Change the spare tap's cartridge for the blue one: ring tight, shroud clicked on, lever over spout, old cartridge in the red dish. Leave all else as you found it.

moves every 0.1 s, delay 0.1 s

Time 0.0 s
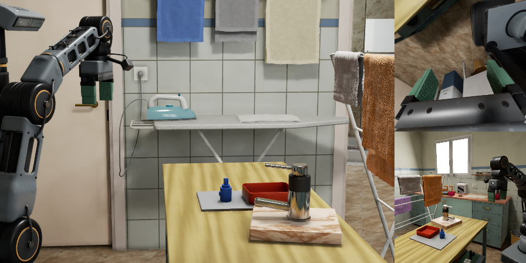C510 R432548648500600500472500404094e404541581

hold
B503500505
B511500518
B522501536
B532501552
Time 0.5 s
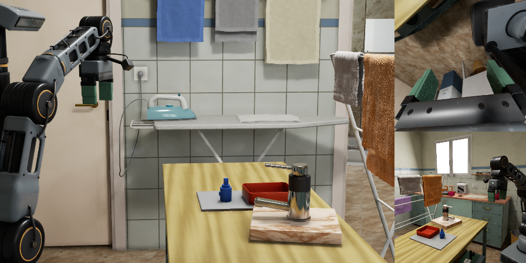C510 R432548649500600500477500403094e408541581

R500500500 B538502561
B541503566
B541503567
B538502559
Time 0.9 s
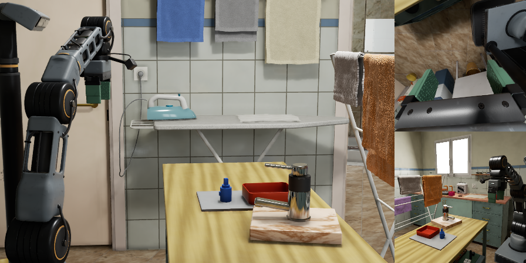C510 R432548654500600500497500400094e421541583

B531502548
B523501535
B512501518
hold
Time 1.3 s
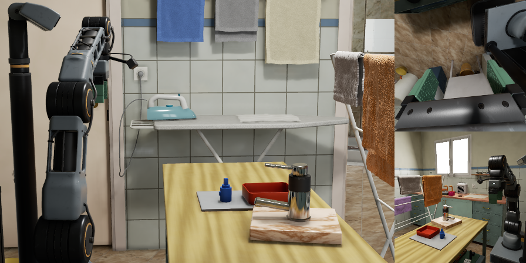C510 R432548657500600500508500400094e429541585

R500500500
hold
R501500500
hold
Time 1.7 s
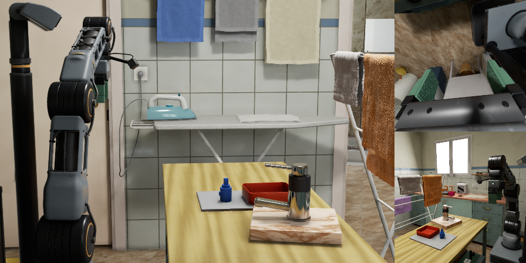C510 R432548657500600500508500400094e429542585

hold
B500500500
R500498500
R500494500e500494500
R500488500e500487499
R500482499e500481499
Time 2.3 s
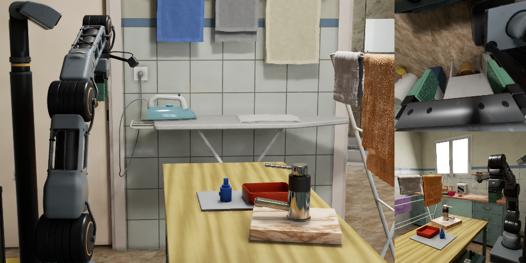C510 R432545657500600500508500400094e429539585

R500478500e500480501
R500474500e500480504
R500476500e500480503
R500477500e500480501
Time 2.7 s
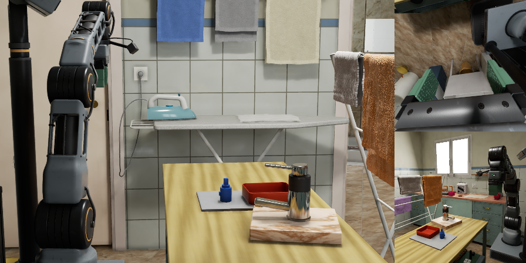C510 R432535657500600500508500400094e429530586

R500480500e500479499
R500481500e500479499
R500479500e500479500
R500478500e500479500
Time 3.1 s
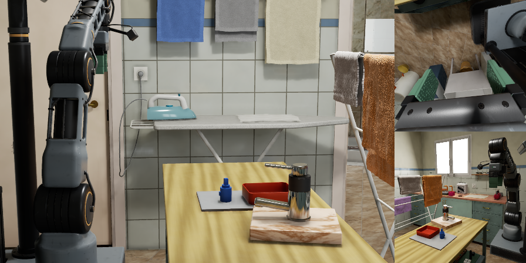C510 R432526657500600500508500400094e429521586

R500479500e500479500
R500479500e500479500
R500480499e500479499
R501481499e500479499
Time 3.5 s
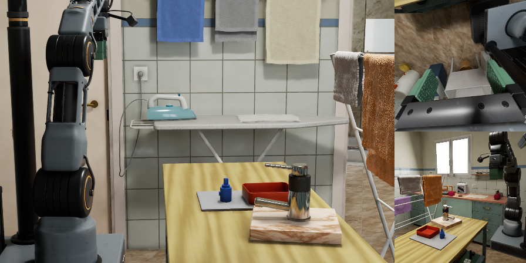C510 R432517657500600500508500400094e429512586

R501480500e500480500
R500479500e500480501
R500480500e500480500
R500481500e500479499
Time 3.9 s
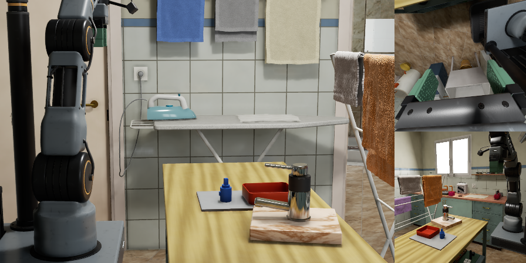C510 R432508657500600500508500400094e429504586

R500484500e500478496
R500489500e500482495
hold
R500499500
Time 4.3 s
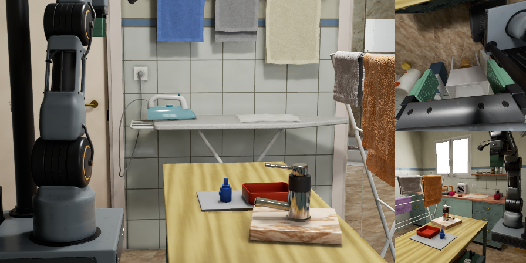C510 R432503657500600500508500400094e429496585

hold
hold
hold
R509502495500500500478
R521505490
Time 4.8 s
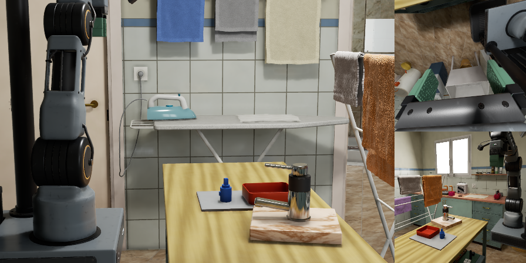C510 R432504657500600500508500400094e429496584

R534509484500501500500
R543513480
R547517478500502500500
R549520478
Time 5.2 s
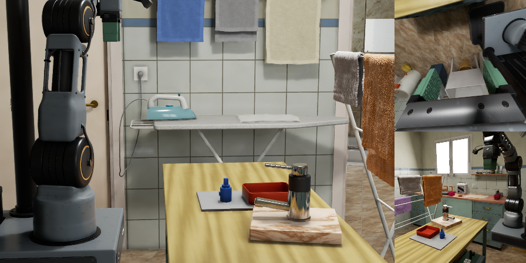C510 R448508650500600500507500400072e431494575

R548523479500502499500
R547524479500502499500
R546525479500503499500
R546526479500503499500
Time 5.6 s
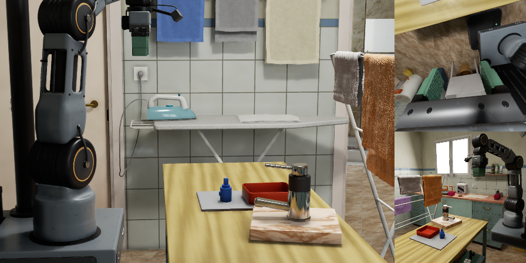C510 R468519641500600500503500400072e431494569

R546527480500503500500
R546528481500503500500
R545530481499503499500
R545530481499503499500
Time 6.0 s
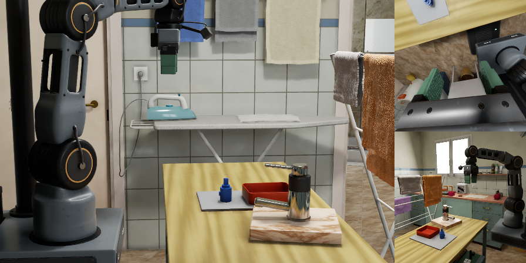C510 R487530633499600501499500400072e434494569

R545530482500503499500
R545531482500503499500
R544531482500503500500
R545531482500503500500
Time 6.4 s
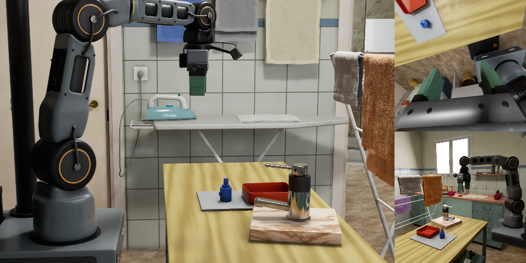C510 R506544625500600500494500400072e442495573

R545531482500503499500
R545531482500503499500
R545531483500503499500
R545531483
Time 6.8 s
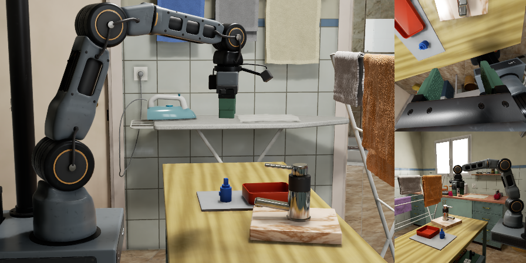C510 R525557617500600501490501401072e454499576

R545531483499502500500
R545531483
R545530484500502499500
R543527485
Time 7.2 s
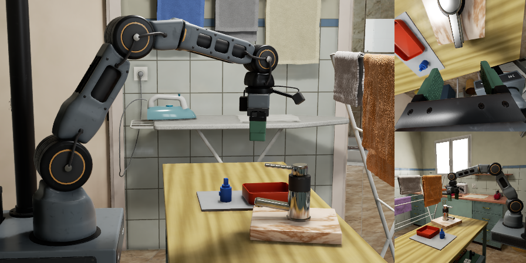C510 R545570610499600500487500401072e470508578

R534521488
R524515492
R512507497
hold
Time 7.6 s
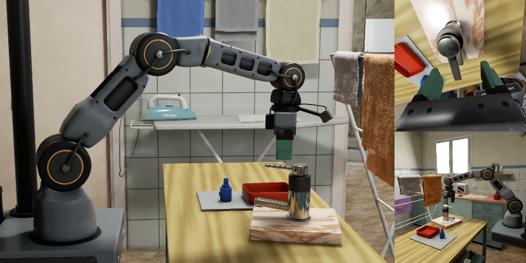C510 R557578605500600500486500401072e479514579

hold
hold
R507502502500500500484
R514505504
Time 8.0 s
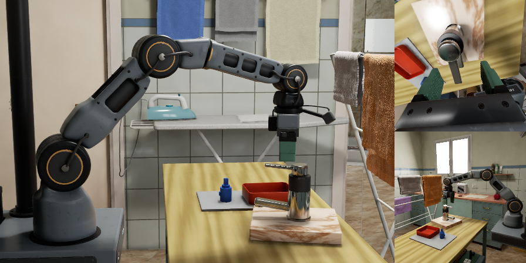C510 R558578605500600500486500401072e480515579

R520512506
R521517506
R514518504
R505515501
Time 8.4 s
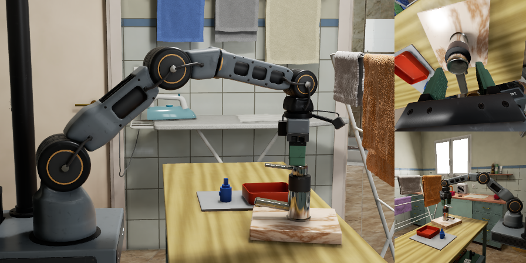C510 R566584608500600500486500401056e487524581

R500511500
R499509500
R500505500
R500501500500499500500
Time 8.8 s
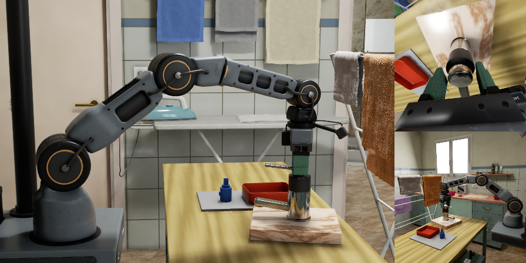C510 R566589608500600500486500401056e487525582

hold
R500500500500500500460
R500499500500500500460
R500499500500500500460
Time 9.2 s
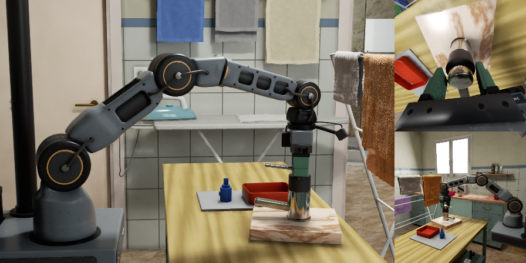C510 R566588608500600500487500401056e487525582

hold
R500500500500500500460
R500500500500500500460
R500500500500500500490
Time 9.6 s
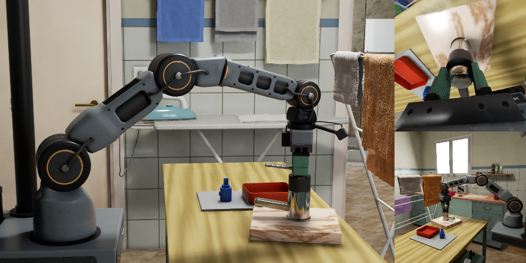C510 R567588608500600500487500401041e487525582

R500500500500500500490
R500500500500500500490
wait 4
R500494500
R500488500
R500481500
R498478498
R490479489
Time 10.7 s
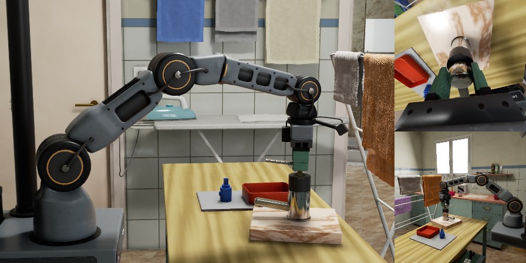C510 R567583608500600500487500401041e486523581

R481484478
R472494469
R468504464
R467514463
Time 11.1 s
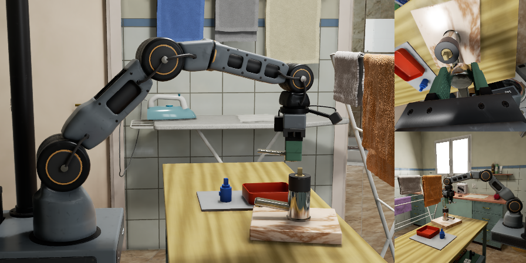C510 R557579598500600500487500401041e476511575

R468521465
R471528468
R474534472
R478540476
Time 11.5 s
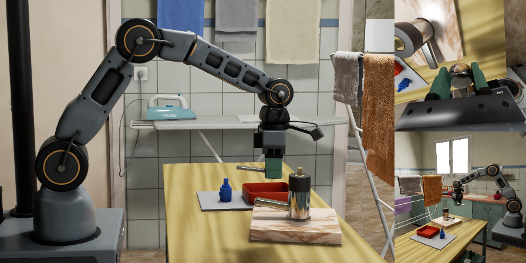C510 R544589583500600500487500401041e468505569

R482544481
R486547485
R490548490
R494545494
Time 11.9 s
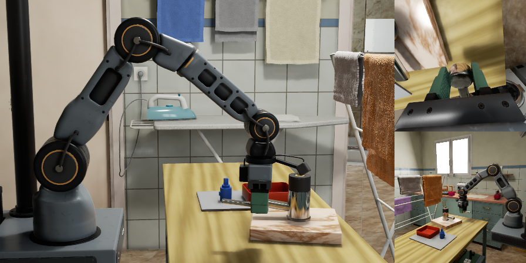C510 R537608575500600500487500401041e472507567

R497539497
R499528499
R500516500
R500510500
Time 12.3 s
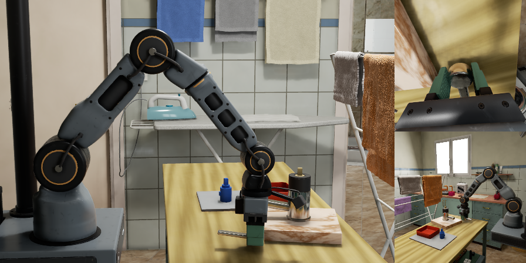C510 R536624574500600500487500401041e479512568

R500508500
hold
R500503500
hold
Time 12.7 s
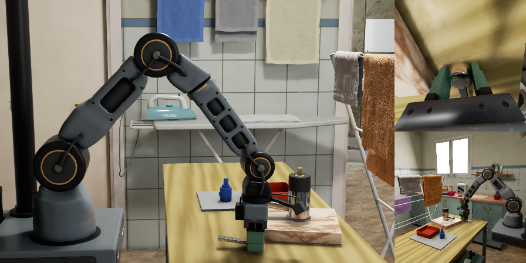C510 R536625574500600500487500401041e480513568

hold
R500502500
R500501500500500500511
R500500500
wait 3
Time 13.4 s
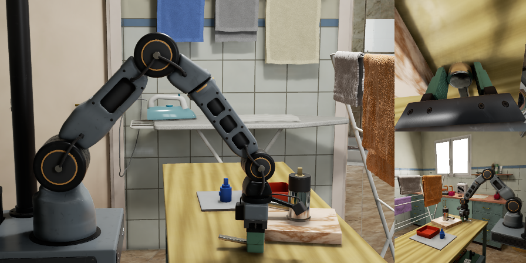C510 R536625574499600500487500401052e480513568

hold
R500497500
R500484500
R500469500500500499520
R502458502
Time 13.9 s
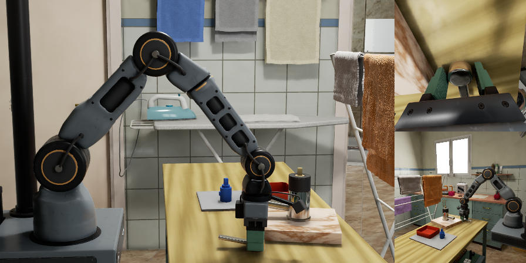C510 R536621574500600500487500401052e476510567

R504452504
R508451508
R511453512
R517457518500500501500
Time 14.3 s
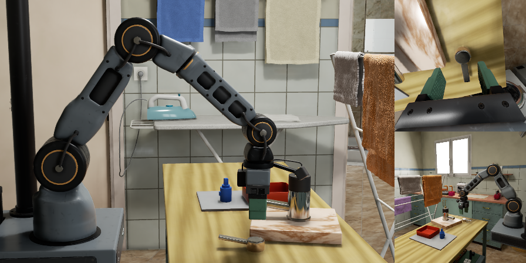C510 R538600577501600500487500401071e467504567

R521461523
R525468528
R528474531
R531480534
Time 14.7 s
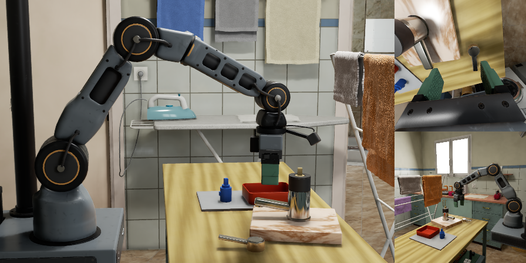C510 R548584587500600500487500401072e471507572

R533486536
R532494536
R530501533
R522507524
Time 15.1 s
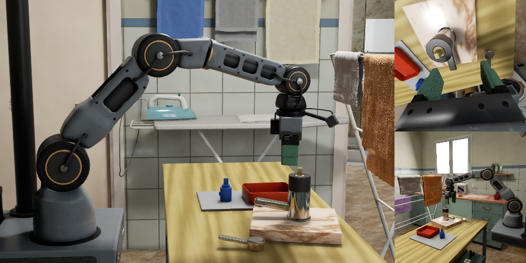C510 R561579602499600500487500401072e483519579

R514509514
R506506506
hold
hold
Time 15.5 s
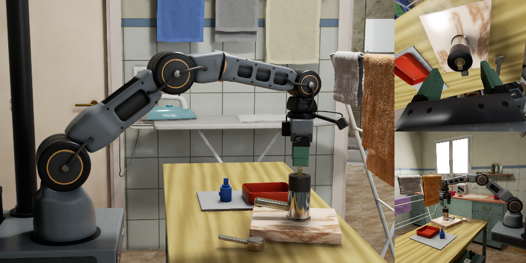C510 R566582608500600500487500401072e487524581

hold
R501514499500500500495
R500527499
R500531500
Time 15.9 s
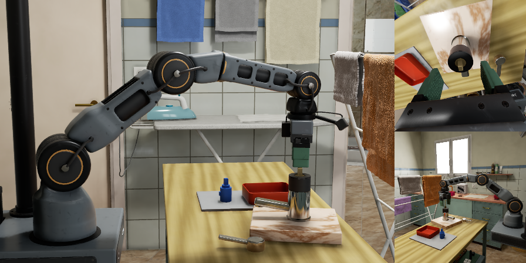C510 R566586608500600500487500401072e487525582

R500526500
R500519500
R500512500
R500506500
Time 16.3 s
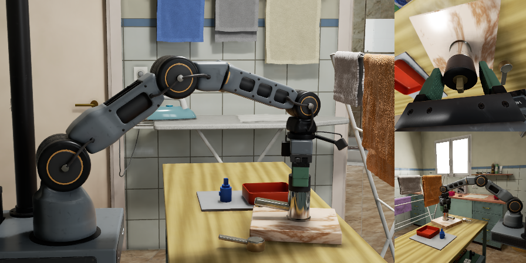C510 R567596608500600500487500401067e489527582

hold
hold
R500500499500500500460
R500500500500500500460
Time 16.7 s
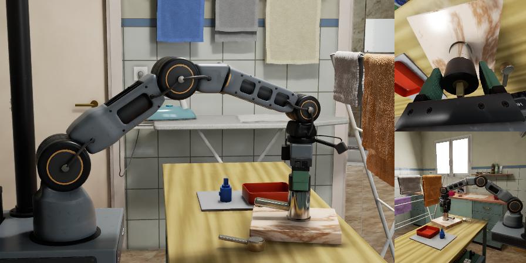C510 R567597608500600500487500401067e489527582

R500499500500500500460
R500499500500500500460
R500500500500500500460
R500500500500500500490
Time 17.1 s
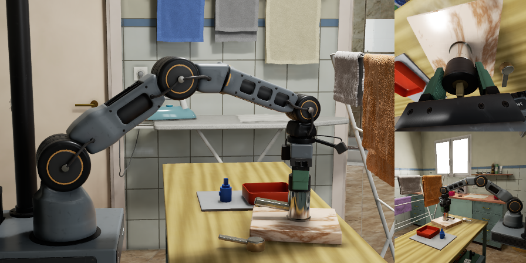C510 R567597608500600500487500401054e489527582

R500500500500500500490
R500500500500500500490
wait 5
R500494500
R500488500
R500480500
R499475499
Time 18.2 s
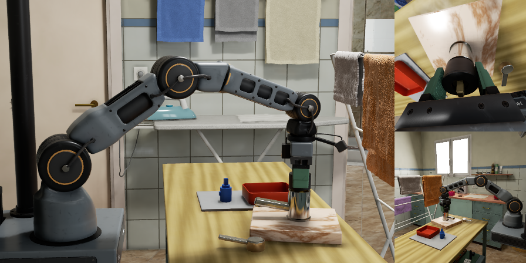C510 R567593608500600500487500401054e488526582

R500472500
R499465497500501500500
R495469484500504500500
R491482469500507500500
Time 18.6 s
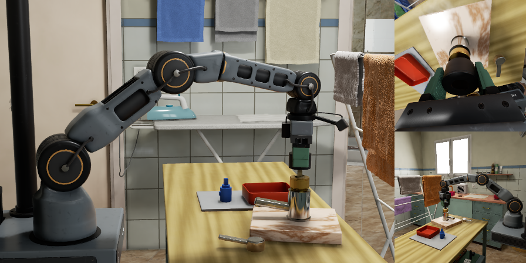C510 R566580605500600500485500401054e485522580

R487498457500511500500
R484510451500515500500
R484522451500517500500
R486532455500518500500
